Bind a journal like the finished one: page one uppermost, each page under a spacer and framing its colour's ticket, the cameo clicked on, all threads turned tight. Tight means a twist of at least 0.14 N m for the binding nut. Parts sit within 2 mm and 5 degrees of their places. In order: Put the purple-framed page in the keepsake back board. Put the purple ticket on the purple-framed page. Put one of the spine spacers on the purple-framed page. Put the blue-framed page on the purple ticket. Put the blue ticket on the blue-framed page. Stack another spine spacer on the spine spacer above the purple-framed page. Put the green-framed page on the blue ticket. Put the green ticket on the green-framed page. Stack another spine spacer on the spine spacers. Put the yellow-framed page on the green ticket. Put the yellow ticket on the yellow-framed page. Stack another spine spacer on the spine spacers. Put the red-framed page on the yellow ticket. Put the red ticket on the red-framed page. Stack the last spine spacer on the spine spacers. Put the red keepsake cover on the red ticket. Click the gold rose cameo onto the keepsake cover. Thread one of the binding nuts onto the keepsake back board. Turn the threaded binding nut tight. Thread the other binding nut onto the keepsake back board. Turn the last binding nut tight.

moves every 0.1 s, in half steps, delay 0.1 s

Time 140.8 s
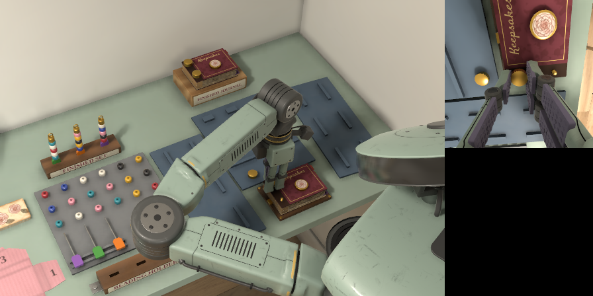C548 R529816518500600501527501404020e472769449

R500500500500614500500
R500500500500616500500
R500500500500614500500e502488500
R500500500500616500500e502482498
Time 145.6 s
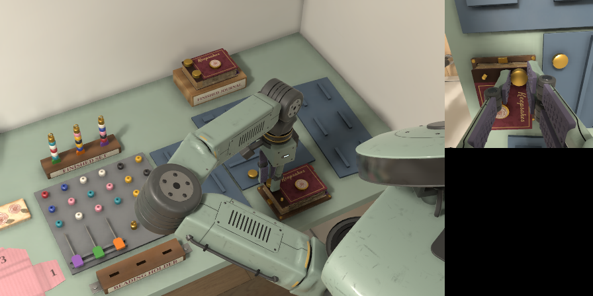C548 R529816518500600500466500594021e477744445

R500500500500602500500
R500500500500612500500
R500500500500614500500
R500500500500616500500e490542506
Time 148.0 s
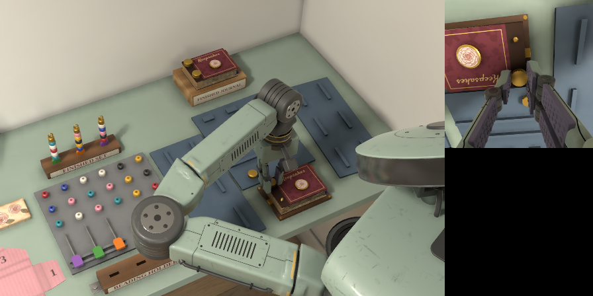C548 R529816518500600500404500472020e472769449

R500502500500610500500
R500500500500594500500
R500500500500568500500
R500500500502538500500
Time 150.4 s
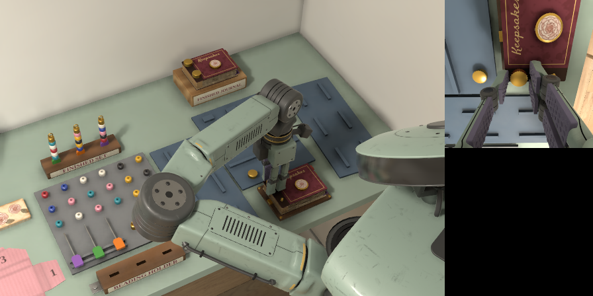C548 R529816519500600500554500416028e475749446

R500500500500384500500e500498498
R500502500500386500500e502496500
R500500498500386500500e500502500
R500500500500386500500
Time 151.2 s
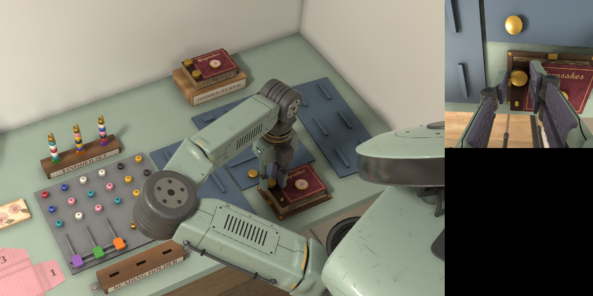C548 R529816518500600500580500560028e476747446

R500498500500384500500e498504500
R500500500500386500500e496510502
R500500500500384502500e498504502
R502502500500390500500
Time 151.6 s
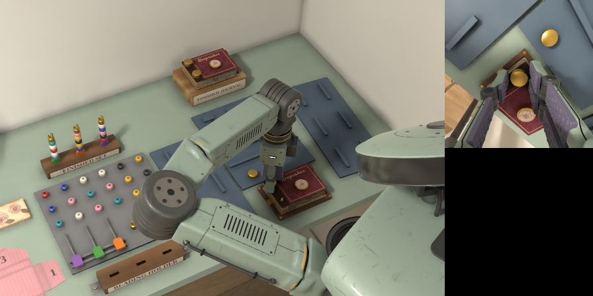C548 R529816518500600500510500599028e476747446

R500500500500406500500
R500500500500434500486
R500498500500486500500
R500500500500534500500
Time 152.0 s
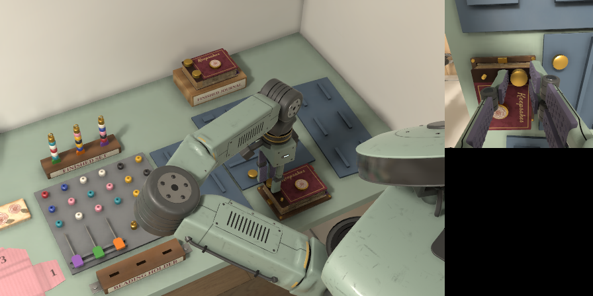C548 R529816518500600500454500589027e477744446

R500500500500576500500e488532502
R500500500500604500500
R500500500500612500500
R500500500500616500500
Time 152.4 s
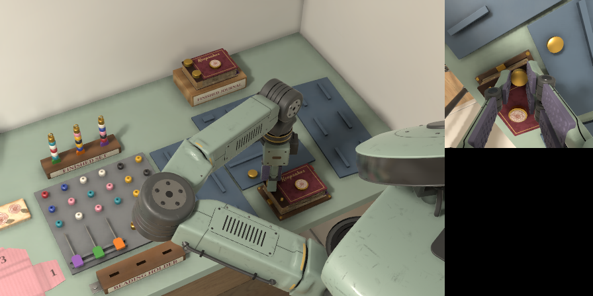C548 R529816518500600500510500599020e475749446

R500500500500614500500
R500500500500616500500e492540506
R500500500500616500500
R500500502500614498500
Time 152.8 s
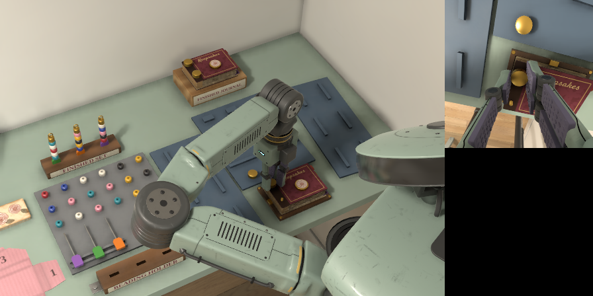C548 R529816518499600500579500561020e474756447

R500500500500616498500
R500500500500616500500
R500500500500616500500
R500500500498614500500
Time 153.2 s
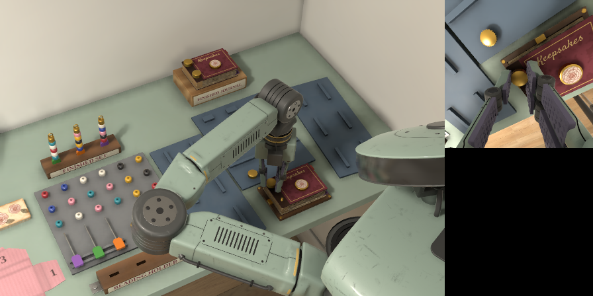C548 R529816518500600500596500473020e473763448

R500500502498614500500
R502500500500616500500e500532510
R502500500500616498500e498522502
R500500500500614498500e502488498
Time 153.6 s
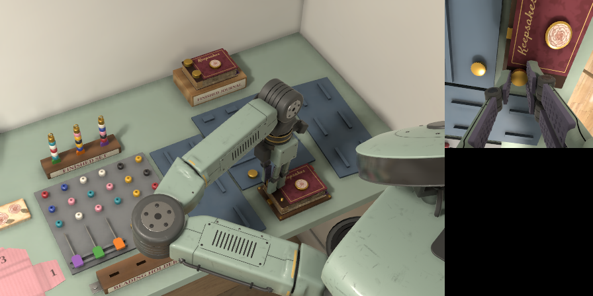C548 R529816518500600501546501411020e472768449

R500500500498616500500
R500500500500616500500
R502502500500614500500
R500500500500616500500e500494498
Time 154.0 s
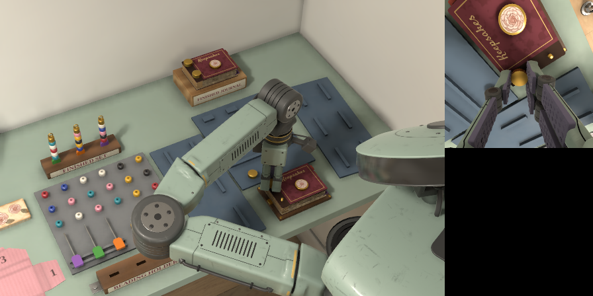C548 R529816518500600501476501403020e472768449

R500500500498616500500e502482500
R500500500498618500500
R500500500500614500500
R500500500500616500500e500498500
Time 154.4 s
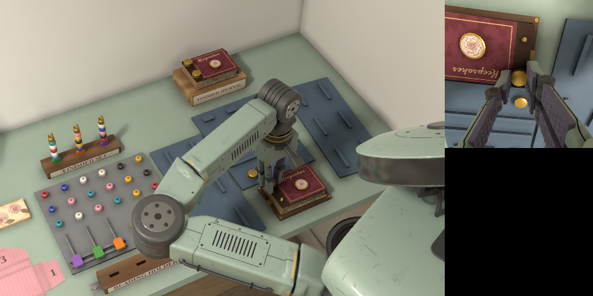C548 R529816518501600500413501452020e472767449

R500500500500616500500e502486500
R500500500500612500500
R500500500500590500500
R500500500500566500500
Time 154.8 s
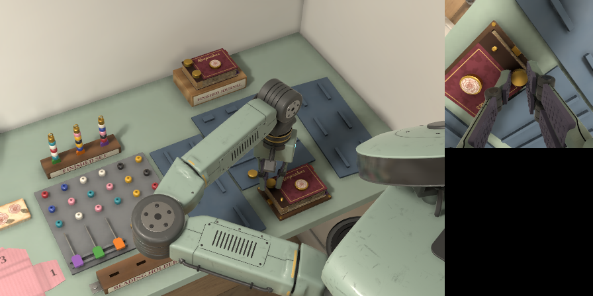C548 R529816518500600500404501529020e472768449

R500500500500538500500
hold
hold
hold
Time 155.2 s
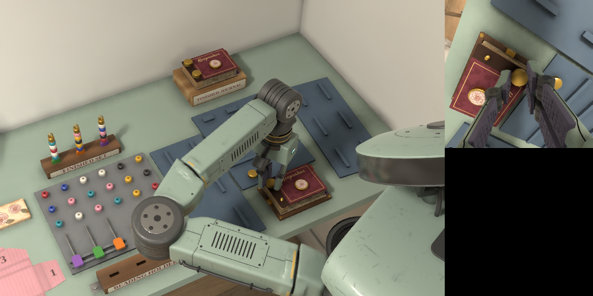C548 R529816518500600500414500551020e472769450

R500500500500476500510
R500500500500450500507
R500500500500420502500
R500500500500400500500
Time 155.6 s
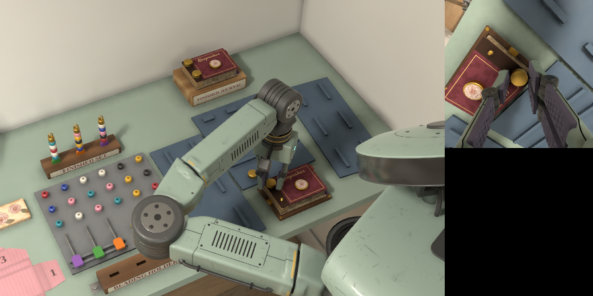C548 R529816518500600500404500529027e472768449

R500500500500388500500
R500500502500386500500
R500500502500384500500
R500500500500386500500
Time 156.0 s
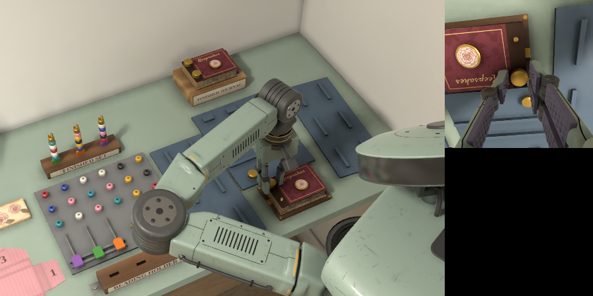C548 R529816519500600500412500452027e473763449

R500500498500386500500
R500500500500384500500
R498500500500386500500
R498500500500384500500
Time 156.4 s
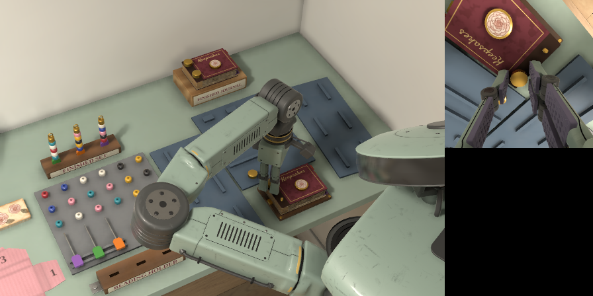C548 R529816518500600500485500401027e474755447

R500500500500386500500
R500500500500386500500
R500500500500384502500
R500498500500384502500e508472496
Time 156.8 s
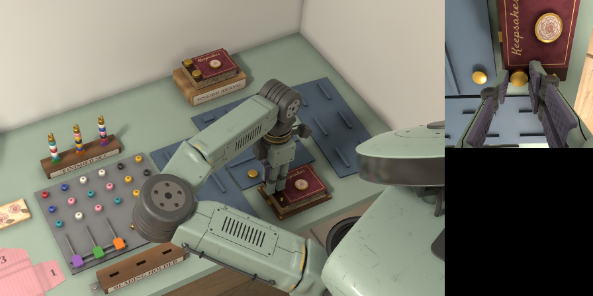C548 R529816519500600500562500422027e476748446

R500498500500386500500e500498498
R500500500502386500500e500500498
R500500500502384500500e496512500
R500500498500384500500
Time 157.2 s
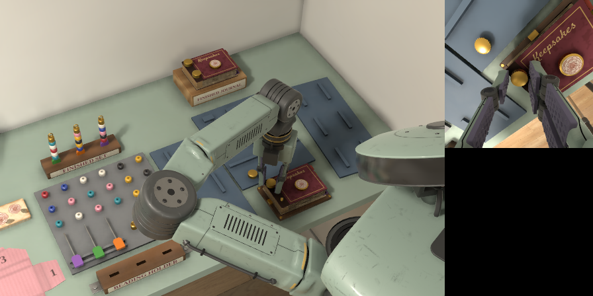C548 R529816518500600500600500492027e476748446

R500500500500384500500e502496500
R500500500500386500500e498506500
R500500500500386500500
R500500500500386500500e500500500
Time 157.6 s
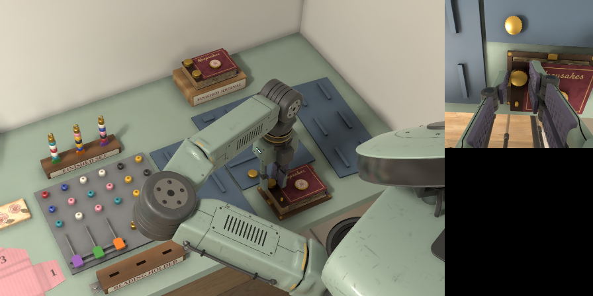C548 R529816518500600500580500560027e476748446

R500500500500386500500e498506502
R502500500500388500500
R500500500500408500500e504490500
R500500500500434500482e496516502
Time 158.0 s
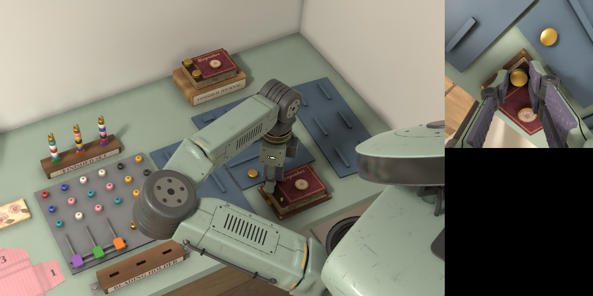C548 R529816518500600500514500599027e476747446

R500500500500484500500
R500502500500532500500e492526504
R500500500500572500500
R500500500500598500500
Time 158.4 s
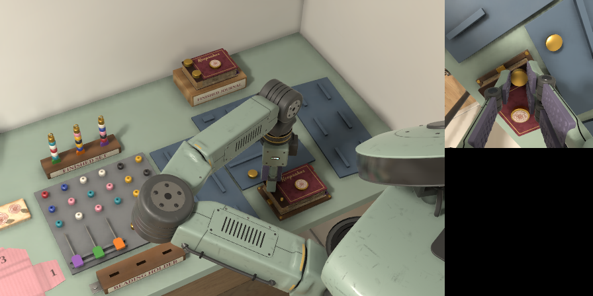C548 R529816518500600500511500599020e475750446

R500500500500608500500
R500500500500608500500
R500500500500610500500e494536506
R500500500500608500500
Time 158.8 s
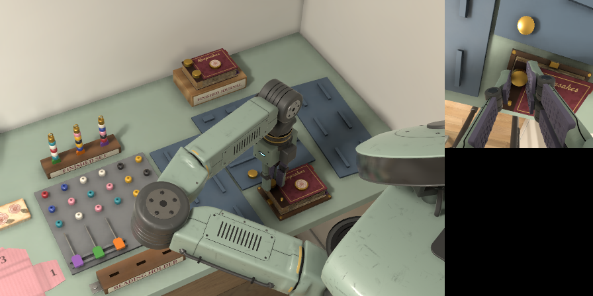C548 R529816518500600500577500564020e474756447

R500500500500608500500
R500500500500608500500
R500500502500610500500
R500500500498612500500
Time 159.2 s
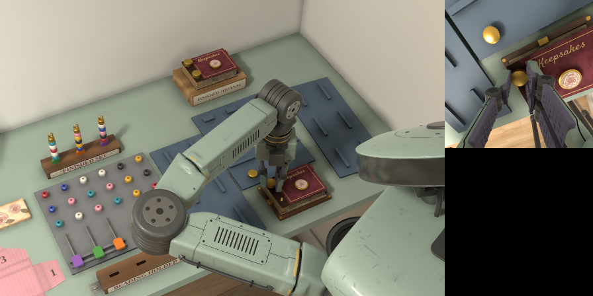C548 R529816518500600500598500482020e473764448

R500500500500608500500
R500500500500610500500e498530506
R500500500500610500500
R502500502498610500500e500494502
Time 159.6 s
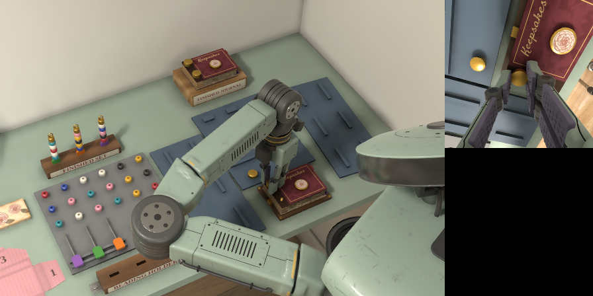C548 R529816518500600500558500419020e472769449

R502500500500612500500e502480498
R502500500500612500500
R500500500500608500500
R500500500500608500500
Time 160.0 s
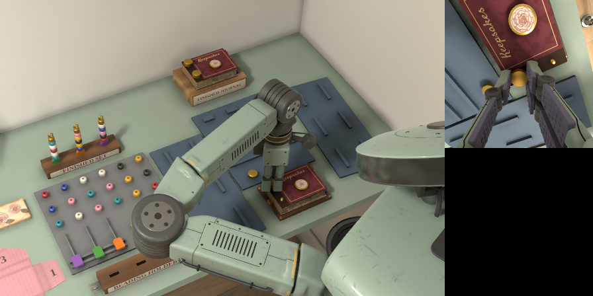C548 R529816518500600500493500400020e472767449

R500500502500610500500e500488498
R500500502500608500500
R500500502500588500500
R500500500500566500500
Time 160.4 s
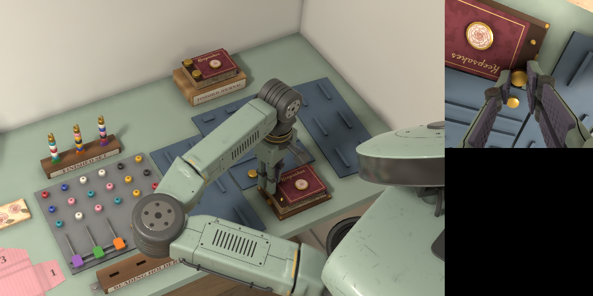C548 R529816518500600500423500436020e472768449

R500500500500538500500
R500500500500516500500
hold
hold
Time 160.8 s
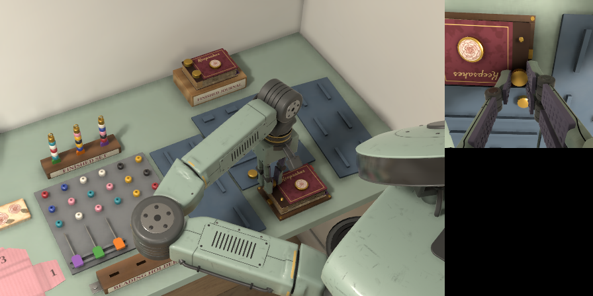C548 R529816518500600500414500450020e472769449

R500500500500502500510
R500500500500502500508
hold
hold
hold
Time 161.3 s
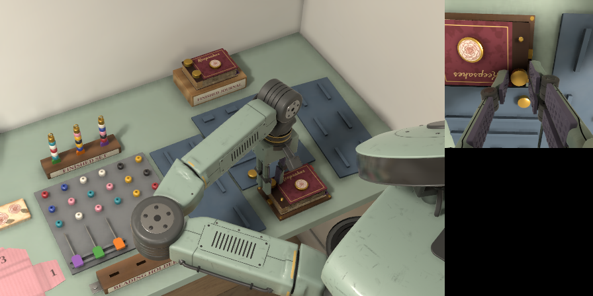C548 R529816518500600500413500451028e472769449

hold
R500488500500500500504
R500474502500492500500
R496470506500460500500
R492476508500424502500
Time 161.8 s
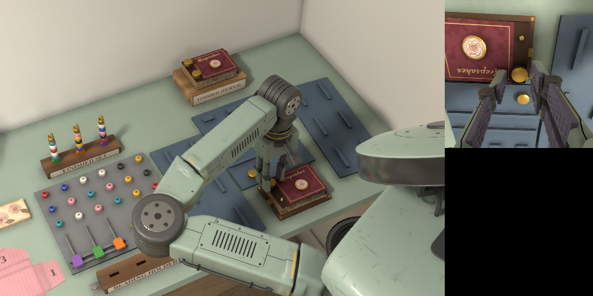C548 R529813519501600500416501446032e472767450

R488484512500406500500
R486490518500400500500
R486494520500402500500
R486498520500400500500
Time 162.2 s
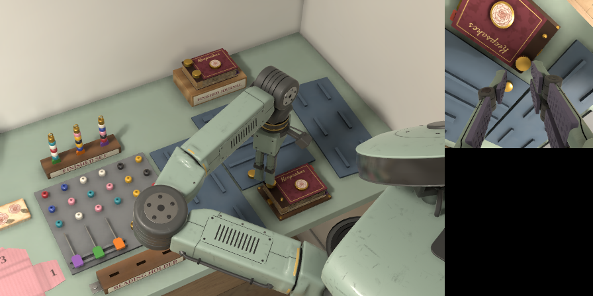C548 R527810522500600500467500406032e473761449

R486502518500402500500
R484506518500402500500
R486508518500404500500
R486512518500402500500
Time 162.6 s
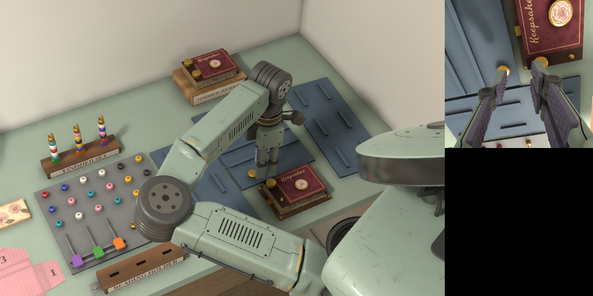C548 R524811526500600500536500407032e475756450

R488514516502402502500
R488516514502402502500
R490520512500402500500
R492520512500404500500
